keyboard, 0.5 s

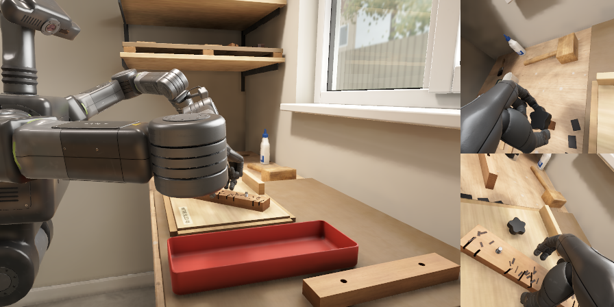R -24 240 786, 0 100 0, 50 0 87, 66, tips 15 6 124, 24 88 126, 6 87 125, -10 40 66, -21 39 60. L -100 159 1025, 0 100 0, -56 0 -83, 22, tips 15 -21 124, 15 -71 125, 7 -45 63, -10 -43 56, -22 -41 51. Base. Camera 332, 0 18 98, 100 0 0

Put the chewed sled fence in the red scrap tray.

R> a1 f11 L> x15
